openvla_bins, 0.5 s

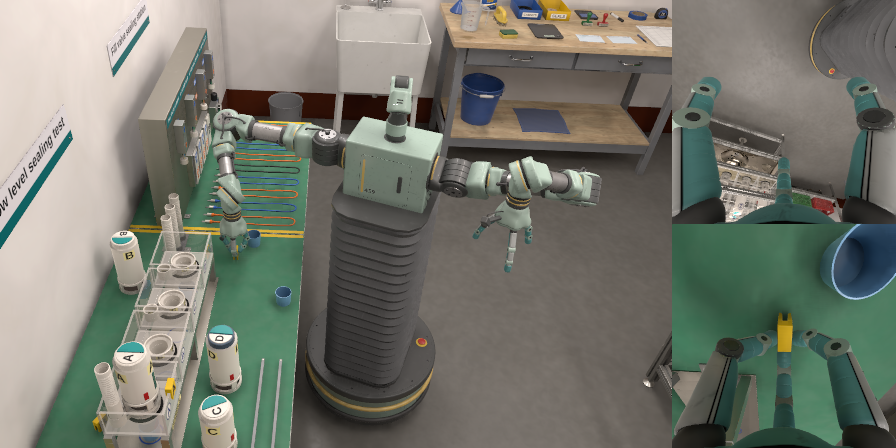R -352 92 2099, -5 78 63, 90 30 -31, 14, tips 0 -15 147, 14 9 147, -11 7 146. L 457 63 1637, -5 78 63, -81 -39 43, 142, tips 0 82 147, 71 -41 147, -71 -41 147. Base. Camera 1447, 5 -78 -63

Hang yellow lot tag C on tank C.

144 125 68 127 129 130 0 128 128 128 128 128 128 128 128 128 128 128 128 128 128 128 255 128 128 128 128 128 128 128 128 128 128 128 128
